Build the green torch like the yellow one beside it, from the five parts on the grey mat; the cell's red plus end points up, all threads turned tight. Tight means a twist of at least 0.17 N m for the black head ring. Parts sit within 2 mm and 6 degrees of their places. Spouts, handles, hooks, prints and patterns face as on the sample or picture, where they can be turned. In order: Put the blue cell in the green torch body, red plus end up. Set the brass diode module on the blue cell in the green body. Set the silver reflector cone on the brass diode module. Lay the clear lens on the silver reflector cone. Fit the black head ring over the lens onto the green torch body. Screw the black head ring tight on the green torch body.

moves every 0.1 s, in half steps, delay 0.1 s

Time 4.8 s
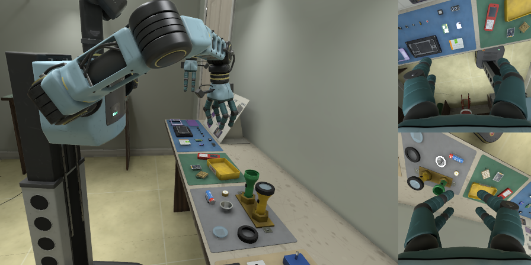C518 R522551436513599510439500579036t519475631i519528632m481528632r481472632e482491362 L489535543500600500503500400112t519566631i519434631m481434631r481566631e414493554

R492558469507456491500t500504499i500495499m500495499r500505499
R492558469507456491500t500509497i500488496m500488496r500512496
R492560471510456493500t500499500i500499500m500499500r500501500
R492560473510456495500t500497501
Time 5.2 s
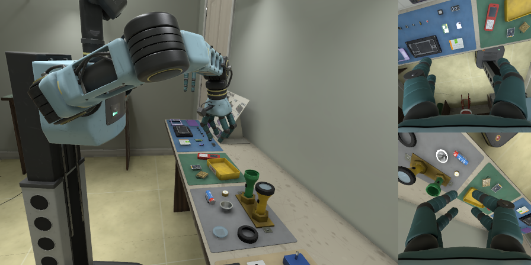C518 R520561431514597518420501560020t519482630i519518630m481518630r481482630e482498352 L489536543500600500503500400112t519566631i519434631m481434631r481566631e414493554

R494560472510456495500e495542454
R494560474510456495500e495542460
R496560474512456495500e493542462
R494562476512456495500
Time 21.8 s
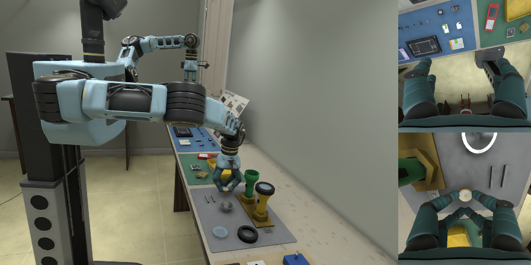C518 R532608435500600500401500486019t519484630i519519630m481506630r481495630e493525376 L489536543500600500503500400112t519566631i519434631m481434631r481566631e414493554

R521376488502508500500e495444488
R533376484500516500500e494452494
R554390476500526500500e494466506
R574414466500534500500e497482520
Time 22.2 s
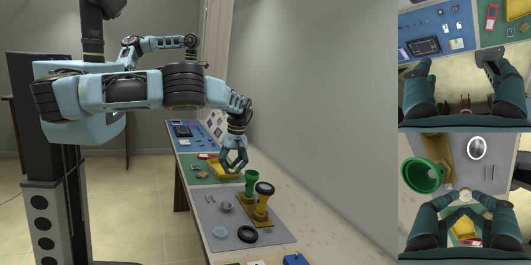C518 R536588434500600500400500492019t519484630i519519630m481506630r481495630e492515373 L489536543500600500503500400112t519566631i519434631m481434631r481566631e414493554

R582456464500534502500e500508532
R576494466500532500500e505524540
R552522476500520500500
R527530486500512498500
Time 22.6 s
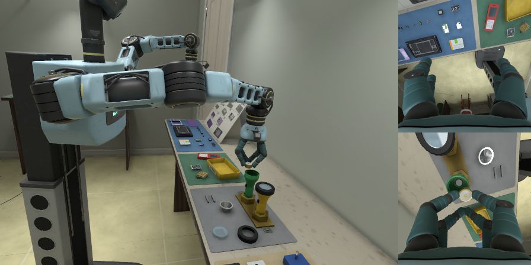C518 R550580428499600500401499511019t519484630i519519630m481506630r481495630e492515377 L489536543500600500503500400112t519566631i519434631m481434631r481566631e414493554

R510522493
hold
hold
hold
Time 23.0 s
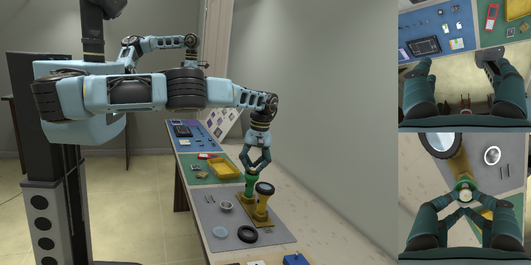C518 R552584427500600500401500515019t519484630i519519630m481506630r481495630e493518379 L489536543500600500503500400112t519566631i519434631m481434631r481566631e414493554

hold
Rt500504499i500494498m500494497r500506497
Rt500501500i500501500m500501500r500501500
Rt500498500i500502500m500502500r500498500
Rt500496500i500504500m500504500r500496500
Rt500491500i500507500m500513500r500486500
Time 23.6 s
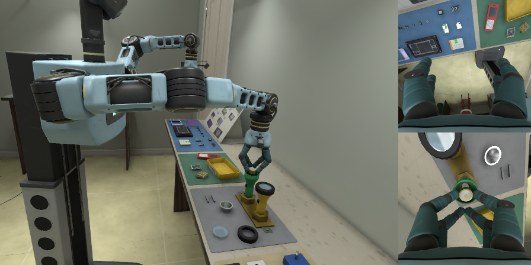C518 R552584427500600500401500514023t519483631i519522631m481508631r481493631e493518379 L489536543500600500503500400112t519566631i519434631m481434631r481566631e414493554

Rt500493500m500514500r500485500
Rt500498500i500501500
Ri500496500m500506500
Ri500496500
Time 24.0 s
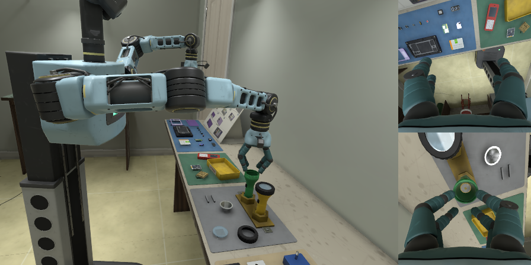C518 R552584427500600500401500514034t519476631i519527631m481521631r481479631e493518379 L489536543500600500503500400112t519566631i519434631m481434631r481566631e414493554

hold
hold
R487486491500502500500t500496500i500504500m500505500r500495500
R474472480500504500500
R453462461500510500500
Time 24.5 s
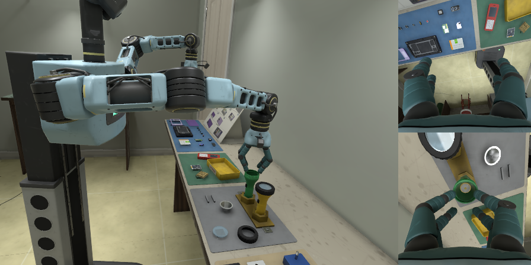C518 R552584427500600500401500515031t519476631i519524631m481524631r481476631e493517379 L489536543500600500503500400112t519566631i519434631m481434631r481566631e414493554

R434464445500516500500
R421484436500520500500e477458401
R417512434500522502500e473472406
R425550441500522502500e478494425
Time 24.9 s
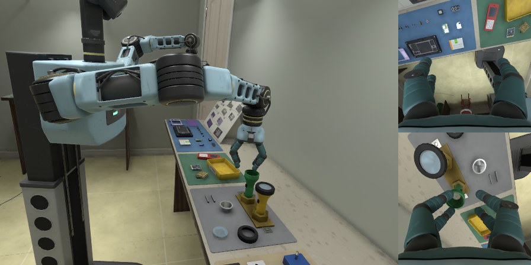C518 R543578420501600500403501522038t519473631i519527631m481527631r481473631e490510364 L489535543500600500503500400112t519566631i519434631m481434631r481566631e414493554

R440578452500522504500e486516445
R457596467500520502500e498532470
R472600480500520502500e505538490
R485586489500514502500e508536501
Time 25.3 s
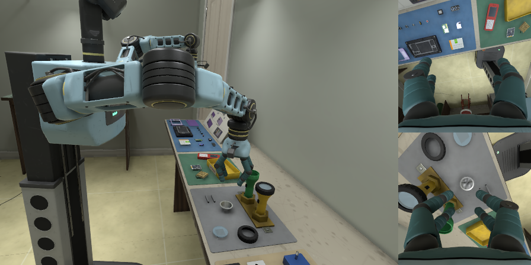C518 R532589411501600500406501535038t519473631i519527631m481527631r481473631e487511353 L489536543500600500503500400112t519566631i519434631m481434631r481566631e414493554

R492566495e509528509
R496538496500504500500e504516506
hold
hold
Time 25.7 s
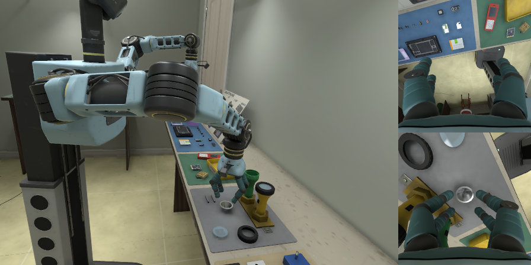C518 R531602410500600500409500541038t519473631i519527631m481527631r481473631e489516354 L489536543500600500503500400112t519566631i519434631m481434631r481566631e414493554

hold
hold
R498518498
R498536500
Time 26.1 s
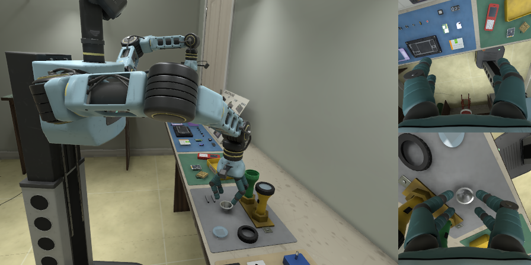C518 R531603410500600500409500541038t519473631i519527631m481527631r481473631e489516354 L489536543500600500503500400112t519566631i519434631m481434631r481566631e414493554

R498546500
R498540498
R498524498
hold
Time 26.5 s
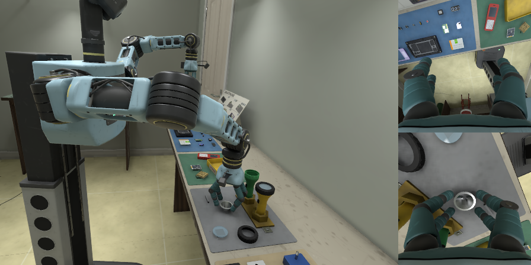C518 R531610410500600500409500541038t519473631i519527631m481527631r481473631e490520355 L489536543500600500503500400112t519566631i519434631m481434631r481566631e414493554

R498502498
Rt500504500i500496500m500495500r500505500
hold
Rt500504500i500496500m500495500
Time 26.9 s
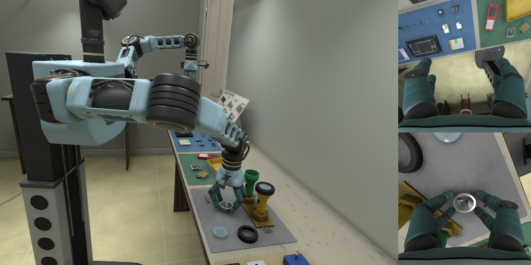C518 R531611410500600500409500541034t519475631i519526631m481525631r481475631e490521355 L489536543500600500503500400112t519566631i519434631m481434631r481566631e414493554

Rt500504500i500496500m500495500r500505500
Rt500504500i500496500m500495500
Rt500504500i500496500m500498500r500505500
Rt500501500i500499500r500501500
Ri500497500m500496499r500503499
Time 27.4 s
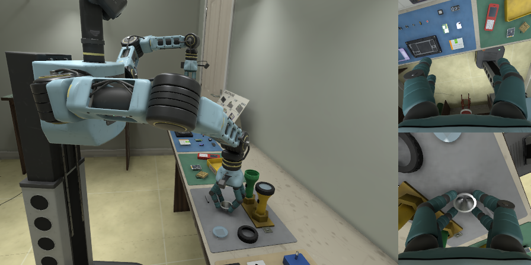C518 R531611410500600500409500541026t519480631i519522631m481521631r481479631e490521355 L489536543500600500503500400112t519566631i519434631m481434631r481566631e414493554

Rt500501499i500497499
hold
Ri500498499
hold
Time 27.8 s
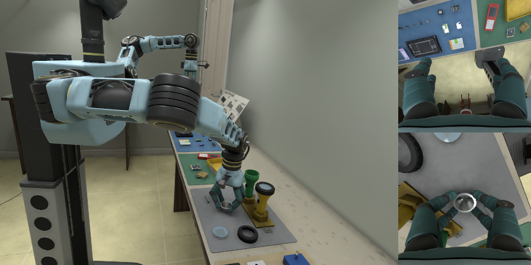C518 R531611410500600500409500541025t519480631i519521631m481521631r481479631e490521355 L489536543500600500503500400112t519566631i519434631m481434631r481566631e414493554

hold
R498476498
R500450498502498500500
R504416502502496500500e491460491
R508394505500494500500e492452499
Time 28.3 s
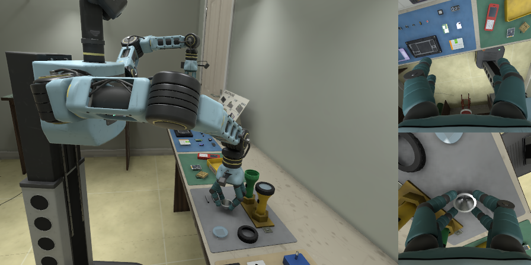C518 R531607410500600500409500541025t519480630i519521631m481521631r481479631e489519354 L489536543500600500503500400112t519566631i519434631m481434631r481566631e414493554

R519382511500494500500e492450507
R532382520500494500500e497458520
R553396532500494500500
R569416543500492500500
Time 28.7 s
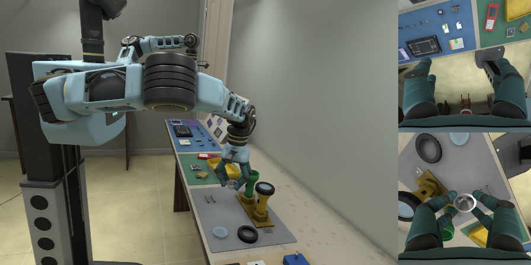C518 R534589412500600500407500538025t519480630i519521631m481521631r481479631e488511354 L489535543500600500503500400112t519566631i519434631m481434631r481566631e414493554

R578452548
R576486547500494500500
R557512536
R534526522
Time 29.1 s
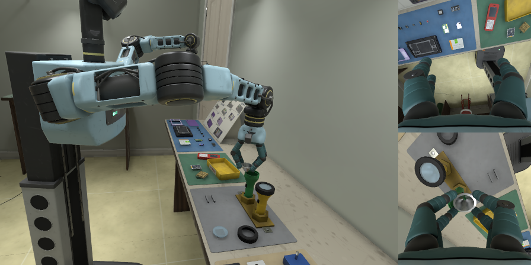C518 R546578420499600500406499534025t519480630i519521631m481521631r481479631e491512367 L489536543500600500503500400112t519566631i519434631m481434631r481566631e414493554

R515532509
R504532502
R500522498
R498512498
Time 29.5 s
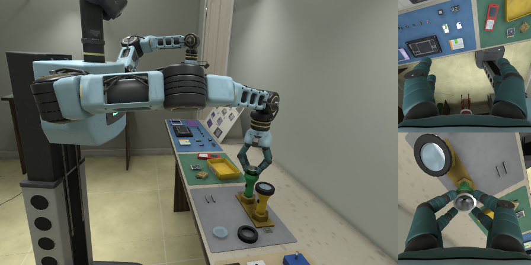C518 R551583423499600500406499533025t519480630i519521631m481521631r481479631e493516374 L489535543500600500503500400112t519566631i519434631m481434631r481566631e414493554

hold
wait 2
Rt500501500m500497499
Rt500501500i500499500m500499500r500501500
Rt500499500i500501500m500501500r500499500
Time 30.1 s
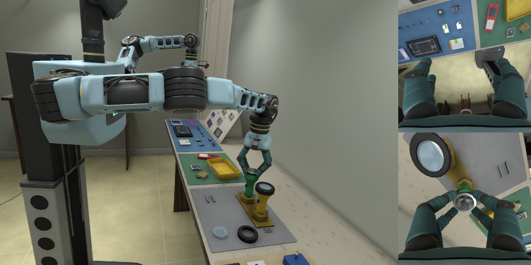C518 R551584423500600500406500534026t519479631i519521631m481521631r481479631e493517374 L489536543500600500503500400112t519566631i519434631m481434631r481566631e414493554

Rt500497500i500503500m500503500r500497500
Ri500503500m500503500r500497500
hold
Rt500499500m500502500
Rt500499500r500499500
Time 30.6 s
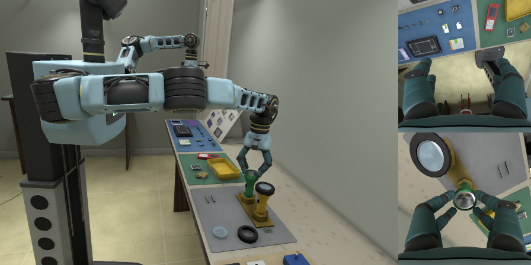C518 R551584423500600500406500534032t519476631i519525631m481525631r481476631e493517374 L489536543500600500503500400112t519566631i519434631m481434631r481566631e414493554

Rt500499500
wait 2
R487490483t500497500i500502500m500502500r500498500e497486482
R475482466e491472457
R457480437500498500500i500502500r500498500
R444486416500496500500
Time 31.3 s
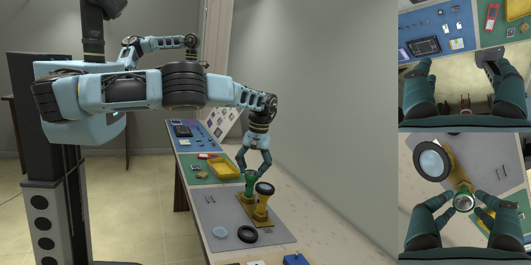C518 R549583420500600500406500533037t519473631i519526631m481527631r481474631e492515371 L489536543500600500503500400112t519566631i519434631m481434631r481566631e414493554

R433496403500494500500
R430506397e458480389
R428516399500494502500
R430528399
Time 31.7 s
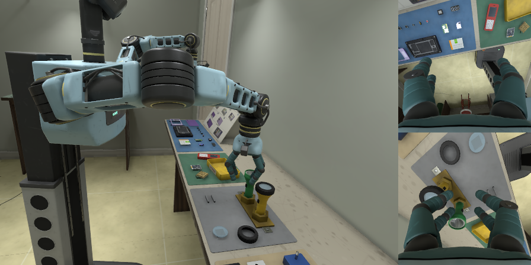C518 R539582404501600500405501531038t519473631i519527631m481527631r481473631e487510352 L489535543500600500503500400112t519566631i519434631m481434631r481566631e414493554

R433542405500494502500
R439558410
R448576426500496502500e464526443
R460586441500496502500e477528464
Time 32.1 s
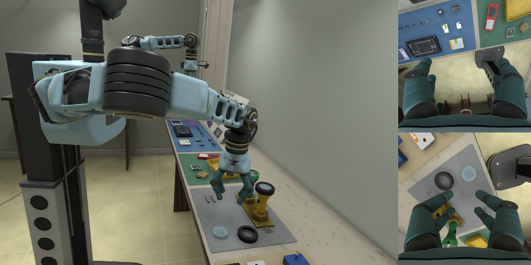C518 R528590388501600501404501528038t519473631i519527631m481527631r481473631e478511336 L489535543500600500503500400112t519566631i519434631m481434631r481566631e414493554

R473582464e493526484
R485566481e499532492
R491540493498498500500e502526496
Re502518498
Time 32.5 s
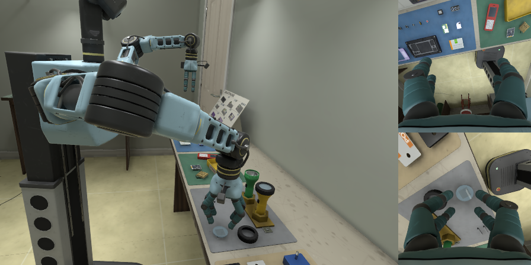C518 R524604382500600501404500526038t519473631i519527631m481527631r481473631e475516331 L489536543500600500503500400112t519566631i519434631m481434631r481566631e414493554

hold
R498500498
hold
hold
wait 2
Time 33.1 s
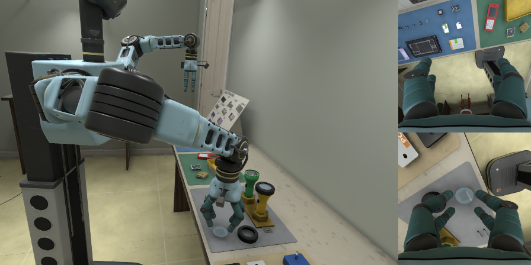C518 R524605382500600500403500526038t519473631i519527631m481527631r481473631e476518331 L489535543500600500503500400112t519566631i519434631m481434631r481566631e414493554

R500500500
hold
hold
R498498500
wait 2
R498518498
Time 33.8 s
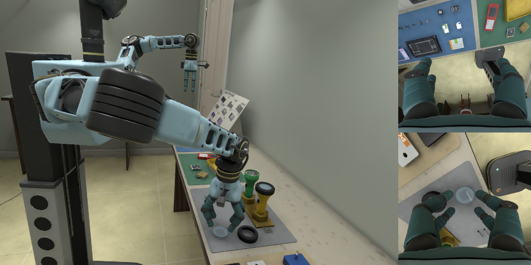C518 R524605382500600500403500526038t519473631i519527631m481527631r481473631e476518331 L489535543500600500503500400112t519566631i519434631m481434631r481566631e414493554

R498536498
R498546498
R498540498
R498524500
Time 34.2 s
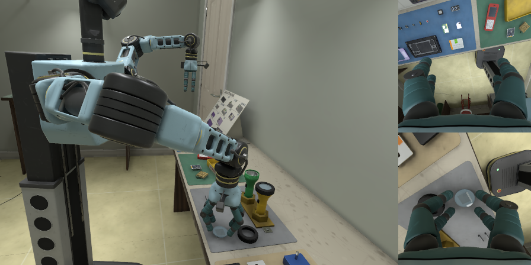C518 R524609382500600500403500526038t519473631i519527631m481527631r481473631e477520332 L489535543500600500503500400112t519566631i519434631m481434631r481566631e414493554

hold
hold
Rt500504500i500495500m500494500r500505500
R498500498
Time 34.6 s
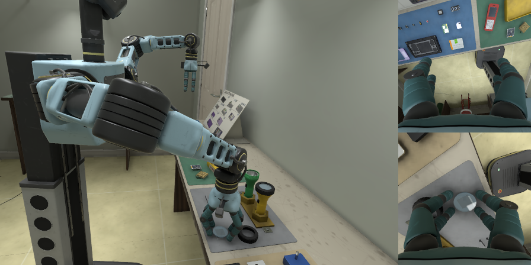C518 R524613382500600500403500526038t519473631i519527631m481527631r481473631e477522332 L489535543500600500503500400112t519566631i519434631m481434631r481566631e414493554

Rt500504500i500495500m500494500r500505500
Rt500504500i500495500m500494500r500505500
Rt500504500i500495500m500494500r500505500
Rt500499500i500499500m500498499r500501499
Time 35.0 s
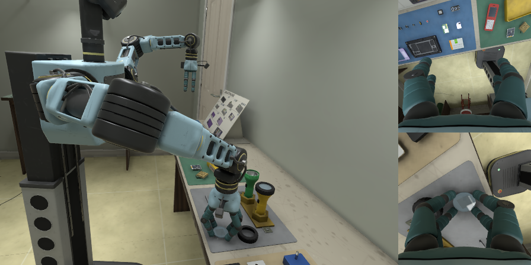C518 R524613382500600500403500526027t519478631i519521631m481520632r481478631e477522332 L489535543500600500503500400112t519566631i519434631m481434631r481566631e414493554

Rt500501499i500497499m500496498r500504498
hold
Rr500504499
Ri500498499
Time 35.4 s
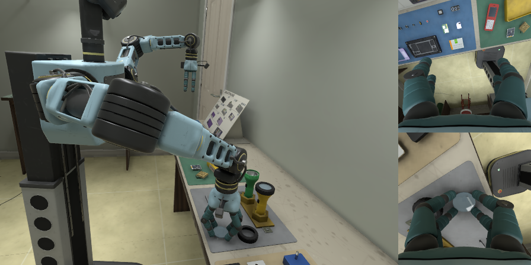C518 R524613382500600500403500526027t519478630i519521631m481520631r481479631e477522332 L489535543500600500503500400112t519566631i519434631m481434631r481566631e414493554

hold
hold
R500474502e498484500
R502446506e494474496
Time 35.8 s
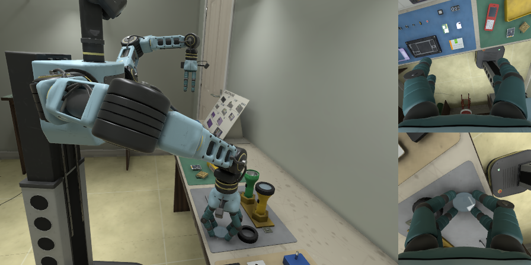C518 R524613382500600500403500526027t519478630i519521631m481520631r481479631e477522332 L489535543500600500503500400112t519566631i519434631m481434631r481566631e414493554

R511414519500498500500e498462504
R523398536500496500500e507460518
R538394557e525460542
R550404575500496500500e537464561
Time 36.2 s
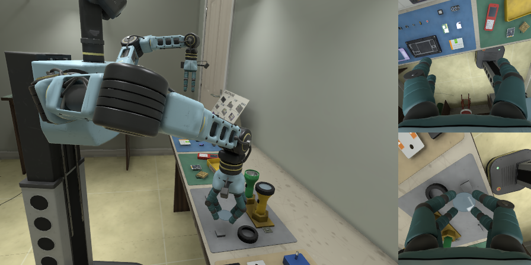C518 R526598386500600500403500525027t519478630i519521631m481520631r481479631e477517333 L489535543500600500503500400112t519566631i519434631m481434631r481566631e414493554

R559418590500494500500
R566434599502494500500
R568450605
R570466607502496498500
